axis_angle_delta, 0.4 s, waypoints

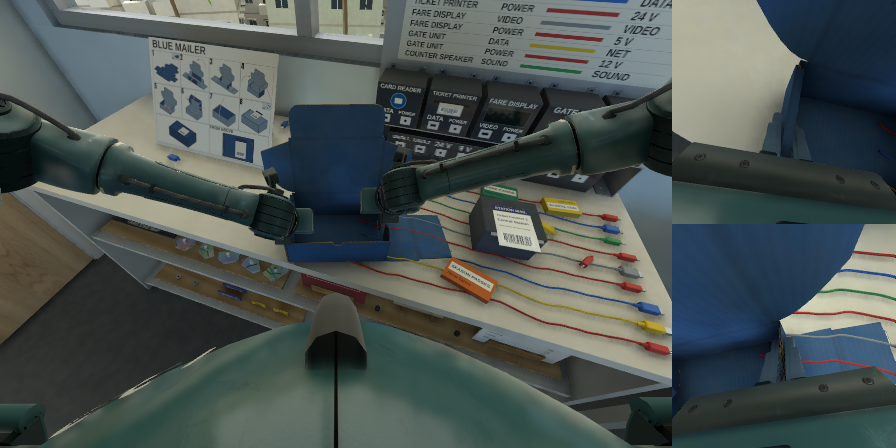R 539 -105 800, 58 1 -81, 2 -100 0, 6. L 503 102 781, 59 1 -81, 2 -100 0, 9. Base. Head 0 50. Camera 106 0 1256, 64 0 -77, 0 -100 0

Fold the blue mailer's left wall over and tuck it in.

right position: -0.4 0.1 -0.4; rotation: 0.01 -1.00 0.09 3.5; gripper: 0.1
left position: 0.0 0.0 0.0; rotation: -0.41 0.28 -0.87 0.1; gripper: 0.0
base: 0.0 0.0 0.0
